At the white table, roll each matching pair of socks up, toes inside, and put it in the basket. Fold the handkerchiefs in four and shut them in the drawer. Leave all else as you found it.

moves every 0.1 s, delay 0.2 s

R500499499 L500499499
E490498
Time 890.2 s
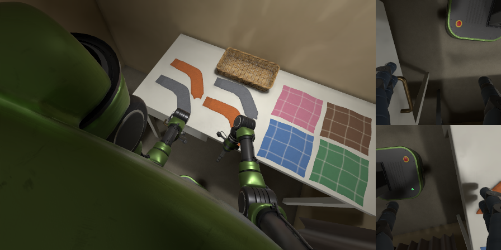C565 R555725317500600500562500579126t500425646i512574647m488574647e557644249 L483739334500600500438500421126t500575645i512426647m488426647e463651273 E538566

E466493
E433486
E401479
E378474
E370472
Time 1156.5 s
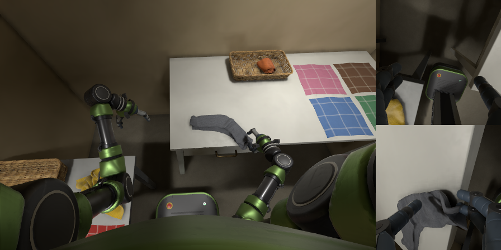C562 R587705340486584552524553419055t500465645i512538646m488535646e541650234 L436676351500600500597500522116t500567645i512434647m488434647e440649269 E497562

R494503502495489498500t500504500i500493500m500496500
R494503501494490497500
R494503501494490497500t500504499
R494503501494490497500t500503499i500490499m500497499
R494503501494490497500t500503499
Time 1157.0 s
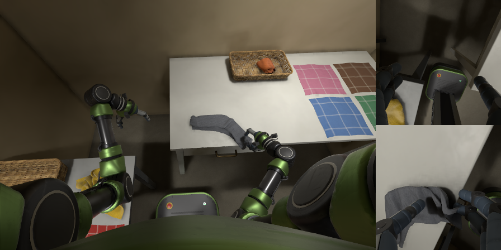C562 R585706340482590540540544420048t500470645i512541647m488531647e546651239 L436676352500600500597500522116t500567645i512434647m488434647e440649269 E497562

R494503501495490497500t500502500
R494503502495491498500t500502500i500488500m500498500
R494503502495492498500t500503500i500487500m500497500
R495503502496493498500t500504499i500486499m500497500
R496503501497494499500t500504499i500484499m500496500
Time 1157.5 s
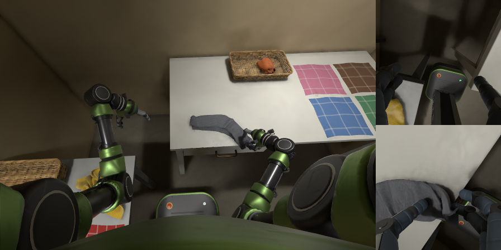C562 R583707340482594528553534423043t500474644i512541646m488528646e550652242 L436676352500600500597500522116t500567645i512434647m488434647e440649269 E497562

Rt500505499i500483499m500496500
R497502502t500504499i500482498m500496499
Rt500505499i500481498m500496499
Rt500505499i500479498m500495499
Rt500505499
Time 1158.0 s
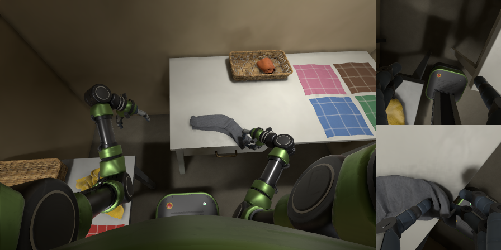C562 R582707340483596523559529424034t500480643i512541646m488523645e552652245 L436676352500600500597500522116t500567645i512434647m488434647e440649269 E497562

Rt500504499i500477498m500495499
Rt500504499i500476497m500496499
Rt500504499i500475497m500495499
Rt500504498i500474496
Rt500503499m500497499
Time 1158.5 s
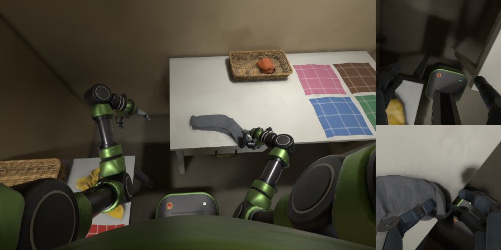C562 R582707340483596523559528424025t500487642i512540647m488517644e552652245 L436676352500600500597500522116t500567645i512434647m488434647e440649270 E497562

Rt500502499
Ri500474496m500498500
Rt500501500
Rm500499500
Rt500501500
Rt500501500i500473496m500499500
R497501503
R499498501t500501500
R501494499
R501493499m500499500
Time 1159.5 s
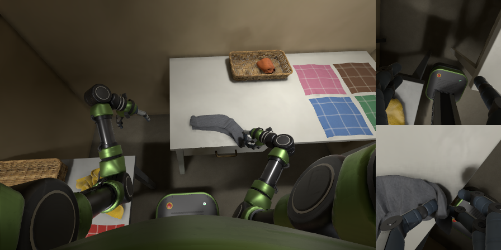C562 R582707340483596522558528424017t500491640i512539647m488512643e551652245 L436676352500600500597500522116t500567645i512434647m488434647e440649270 E497562

hold
R499497504501494499500t500500501i500478496
R496501508500487498500t500501500i500477495
R495502509502484500500t500500501i500478496
R495503509507487505500t500501500i500475495m500499500
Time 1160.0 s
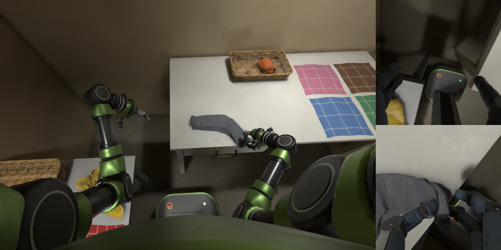C562 R582706339481596521561528426014t500492641i512535648m488511643e551652244 L436676352500600500597500522116t500567645i512434647m488434647e440649269 E497562

R496504509508491506500t500502500m500498500
R498504509507495505500t500502499i500470494m500498499
R498504509
hold
hold
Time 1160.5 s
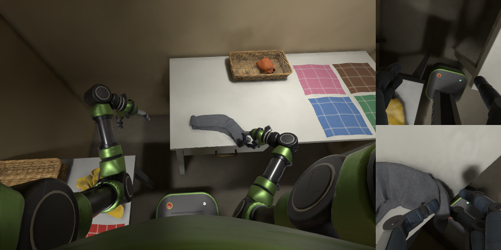C561 R581706340475594522568533435015t500494640i512542648m488510643e554652249 L436676352500600500597500522116t500567645i512434647m488434647e440649270 E497562

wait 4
R501501502
R503497496
R502493496
R500488498503497501500
R499486501t500501500m500499500
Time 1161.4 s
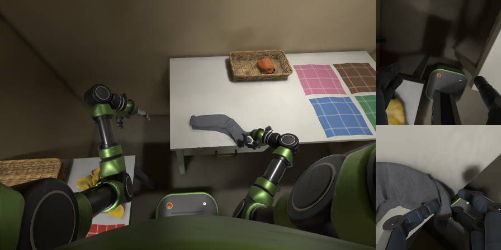C562 R581706338475594522568533435012t500494640i512538648m488509643e553652248 L436676352500600500597500522116t500567645i512434647m488434647e440649270 E497562

R498489501i500487497
R498493499t500497502i500499501m500501502
R499496499t500496503i500502502m500502502
Rt500497503
Rt500500501i500500501m500500501
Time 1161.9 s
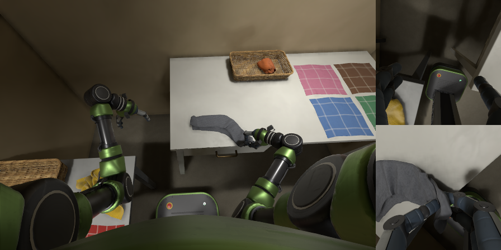C562 R581702338474594524570535437000t500494641i512512643m488509643e553652246 L436676351500600500597500522116t500567645i512434647m488434647e440649269 E497562

Ri500499500m500499500
Rt500502500i500498500m500498500
hold
Rt500502500i500498500m500498500
Ri500498500m500498500
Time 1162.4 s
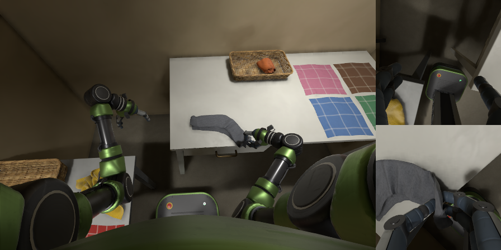C562 R581701337474593524570536438002t500492643i512512645m488510645e553652246 L436676351500600500597500522116t500567645i512434647m488434647e440649269 E497562

Rt500502500
Ri500498500m500498500
hold
R499499500499501499500t500502499i500497499m500497499
R499499501497501497500t500503499
R499498502494502494500
R498497504492503492500
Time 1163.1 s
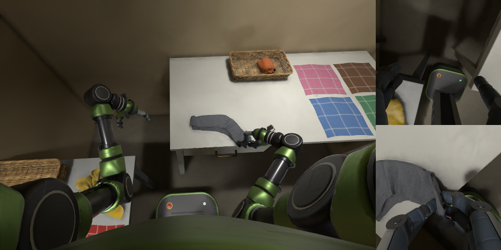C562 R581701338474594523569535437000t500493643i512510645m488508645e553652246 L436676351500600500597500522116t500567645i512434647m488434647e440649269 E497562

R498496505490504490500
R497496506489504488500
R497496506488504487500
R497497506488504487500
R497498507487503488500
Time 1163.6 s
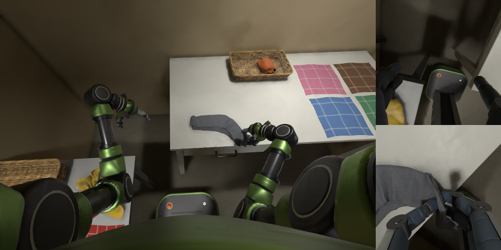C562 R580701340489599510570515430000t500494643i512510645m488508645e554652247 L436676351500600500597500522116t500567645i512434647m488434647e440649269 E497562

R496499507487503488500
R495500507487502488500
R494501507487502488500
R494501508487501488500
R494501508487501488500
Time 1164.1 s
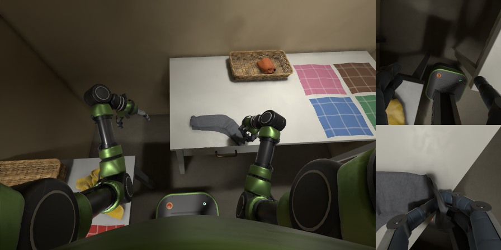C562 R579700342509599490567487427000t500494643i512510645m488508645e557652253 L436676351500600500597500522116t500567645i512434647m488434647e440649269 E497562

R495501507486501488500
R495502507486501487500
R495503507486501487500
R495505506487501488500
R495505506487501488500
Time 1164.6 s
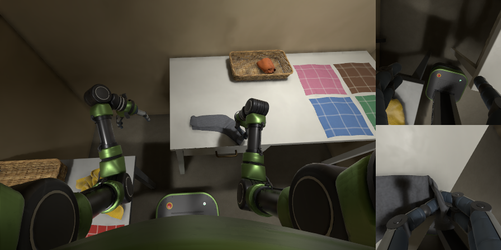C562 R577701345527591469560458432000t500494643i512510645m488508645e559651264 L436676351500600500597500522116t500567645i512434647m488434647e440649268 E497562

R496506505487501489500
R496506506487501489500
R496505505489501491500
R497504504491500492500
R498502502494500495500
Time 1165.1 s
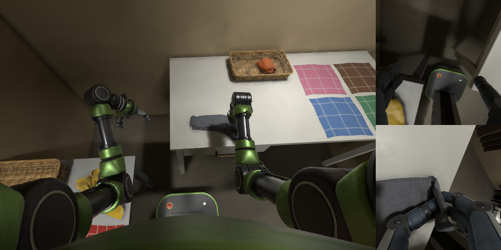C562 R575704348542576450549435442000t500494643i512510645m488508645e558648278 L436676351500600500597500522116t500567645i512434647m488434647e440649268 E497562

R499501500497500497500
hold
hold
hold
R500499500
hold
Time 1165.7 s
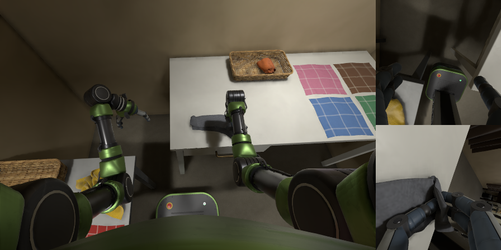C562 R575705349546569445545428447000t500494643i512510645m488508645e557646284 L436676351500600500597500522116t500567645i512434647m488434647e440649268 E497562

R498499502
R497499503499500499500
R495499505
R494499505498500499500
R495499505499500499500
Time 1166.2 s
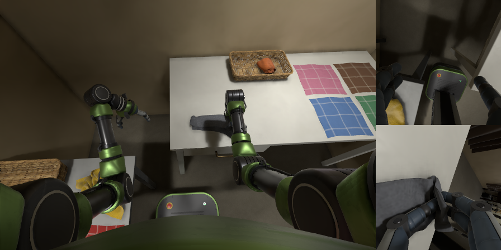C562 R574705350547569445544428447000t500494643i512510645m488508645e557646285 L436676351500600500597500522116t500567645i512434647m488434647e440649268 E497562

R496500504499500499500
R497499503
hold
R499499500
hold
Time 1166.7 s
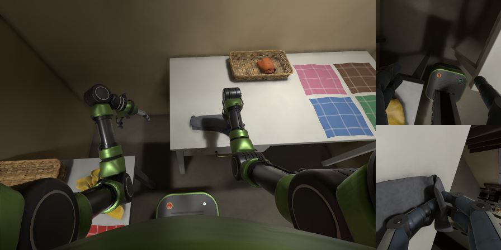C562 R572704352548567443543426448000t500494643i512510645m488508645e556644288 L436676351500600500597500522116t500567645i512434647m488434647e440649268 E497562

hold
Ri500498500
R500500499501500501500t500498500i500499500m500500501
R500499500504500503500t500495502i500500501m500502501
R499499501507500506500t500494502m500503501
R499499501511500509500i500501501
R498499502513500511500t500495501i500503501m500504501
R498499501515500512500
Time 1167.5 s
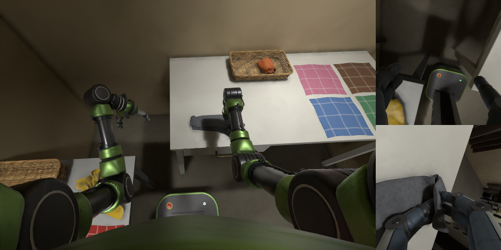C562 R572704352545571446546430445002t500490645i512510646m488509646e556645286 L436676351500600500597500522116t500567645i512434647m488434647e440649268 E497562

R498499502516500513500
R497499502516500513500
R497499503516500513500t500496500i500504500m500504500
R497499503515500513500t500496500i500504500m500504500
R497499503515500513500t500497500
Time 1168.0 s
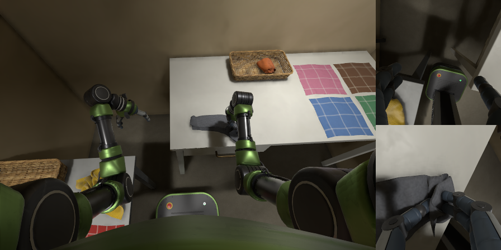C562 R570705354530589464557453432010t500486646i512513647m488513647e558649276 L436676351500600500597500522116t500567645i512434647m488434647e440649268 E497562

R497498503515500513500t500496500i500505500m500505500
R496498504515500513500
R496498503515500512500t500495500i500505500m500505500
R497498503514500511500t500497500
R497498503513500511500t500495500i500505500m500505500
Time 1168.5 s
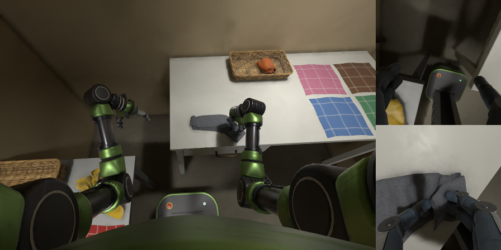C562 R568704357511599487563483424021t500480646i512519647m488519647e559651266 L436676351500600500597500522116t500567645i512434647m488434647e440649268 E497562

R497498503512500510500
R497498503512500510500
R497498502511500509500t500497500i500503500m500503500
R498498502510500508500t500495500i500505500m500505500
R498499501508500506500
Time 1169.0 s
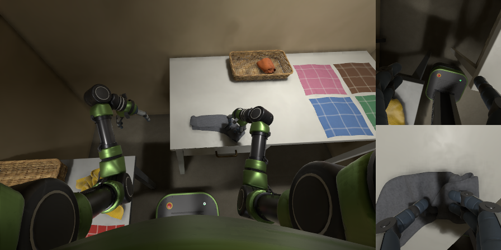C562 R566704359494600507564509424032t500475646i512525647m488524647e559652258 L436676351500600500597500522116t500567645i512434647m488434647e440649268 E497562

R499499501505500504500
hold
R500500500501500501500
hold
hold
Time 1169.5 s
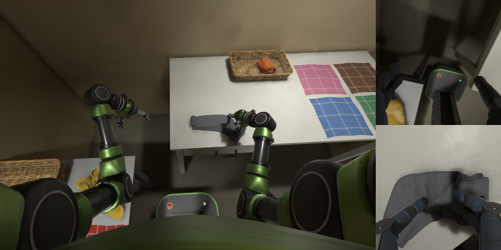C562 R565703360485597518563523425042t500470646i512529647m488529647e558652255 L436676351500600500597500522116t500567645i512434647m488434647e440649269 E497562

hold
R500499498
R501498498
R502495496500499500500
R504493494500498500500
R507492489501497500500
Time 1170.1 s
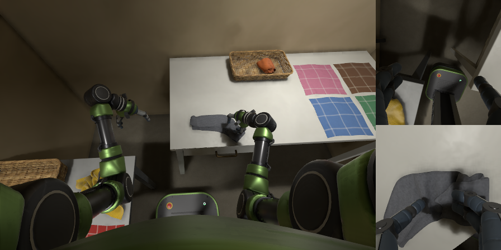C562 R565703360485597518563523426042t500470646i512529647m488529647e558652255 L436676351500600500597500522116t500567645i512434647m488434647e440649269 E497562

R510494484500496500500
R513498479500496500500
R514502478500496500500
R513506479500496500500
R511509482
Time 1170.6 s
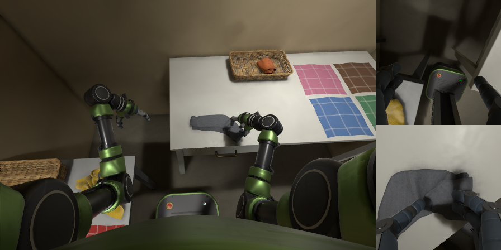C562 R569701354484597518566524429042t500470646i512529647m488529647e557652252 L436676351500600500597500522116t500567645i512434647m488434647e440649269 E497562

R508512487499498500500
R505514491
R502513495499499499500
R501510497
R501507498
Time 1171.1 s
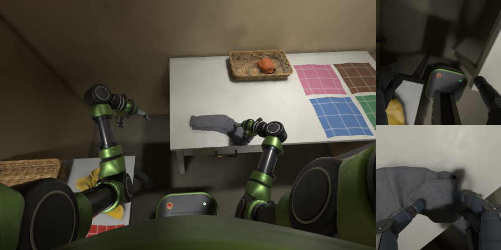C562 R573706348483597516569523431042t500470646i512529647m488529647e556652250 L436676351500600500597500522116t500567645i512434647m488434647e440649269 E497562

Rm500501500
R500505499
Ri500503501
Ri500504502m500503501
Rm500504501
Ri500505502
R499504500500500500500i500506502m500505501
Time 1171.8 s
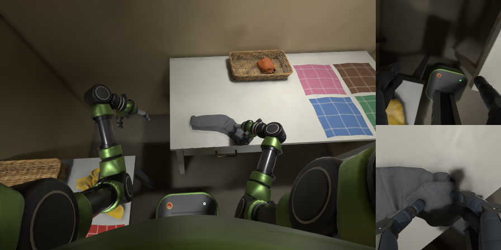C562 R574707348485598516569522431040t500470646i512526646m488527646e556652250 L436676351500600500597500522116t500567645i512434647m488434647e440649269 E497562

R499503500498500498500
R499501500495500496500i500507502m500505501
R499500500493500494500
R499498500493500493500m500504502
R499495499491500491500i500503501m500501501
R500493499489501489500i500499500m500498500
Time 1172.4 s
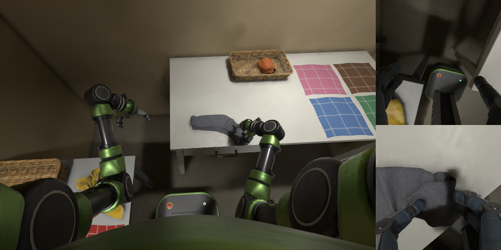C562 R574708348490599511570515430043t500470646i512530647m488530647e557652251 L436676351500600500597500522116t500567645i512434647m488434647e440649269 E497562

R501494498i500497499m500497499
R502497497498500498500
R503502496505499505500i500498499
R503504496509499509500t500496500i500503500m500504500
R503505496511500511500t500495500i500504500
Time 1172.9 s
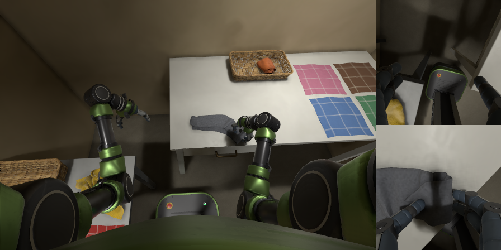C562 R574706347501600499571498429043t500470646i512531647m488530647e558652253 L436676351500600500597500522116t500567645i512434647m488434647e440649268 E497562

R502504497510501510500
R502504498508501508500
R501502499506500506500
Rm500501500 L500500500
hold
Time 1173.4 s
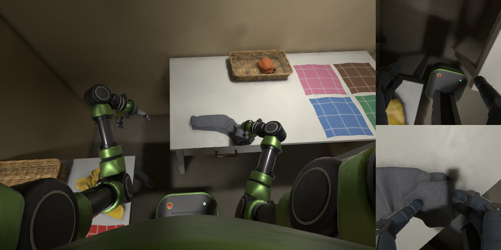C562 R575707346487598513569518430051t500465646i512533646m488533647e556652250 L436676351500600500597500522116t500567645i512434647m488434647e440649269 E497562

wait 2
Ri500501501
hold
Rm500502501
Rt500503500i500498501m500498501
R499503501500500500500t500504499i500498500m500498500
R498503502500500499500t500508499i500495500m500495500
R497502502t500511498i500492499m500492499
